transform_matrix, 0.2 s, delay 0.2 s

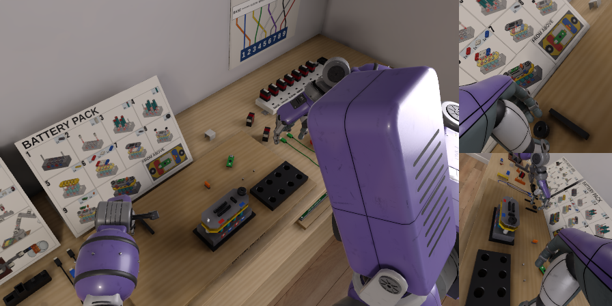R 485 -303 184, 0 0 -100, 47 88 0, 39, tips 15 10 124, 15 84 125, 6 43 74, -10 40 66. L 649 151 43, 0 0 -100, -91 41 0, 34, tips 15 -22 124, 23 -71 125, 6 -72 126, -10 -41 66. Base. Camera 108 333 889, 47 -49 -73, -70 -71 3
right matrix: -0.883 0.470 -0.001 0.485 0.470 0.883 -0.002 -0.303 0.000 -0.002 -1.000 0.184; gripper: 0.039; thumb: 0.015 0.010 0.124; index: 0.015 0.084 0.125; middle: 0.006 0.043 0.074; ring: -0.010 0.040 0.066
left matrix: -0.411 -0.912 -0.002 0.649 -0.912 0.411 0.003 0.151 -0.002 0.003 -1.000 0.043; gripper: 0.034; thumb: 0.015 -0.022 0.124; index: 0.023 -0.071 0.125; middle: 0.006 -0.072 0.126; ring: -0.010 -0.041 0.066
base: 0.000 0.000 0.000

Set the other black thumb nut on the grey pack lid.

right middle: 0.006 0.044 0.074
left matrix: -0.411 -0.911 -0.001 0.649 -0.911 0.411 0.002 0.151 -0.002 0.002 -1.000 0.038; gripper: 0.020; thumb: 0.015 -0.029 0.124; index: 0.023 -0.063 0.125; middle: 0.006 -0.064 0.125
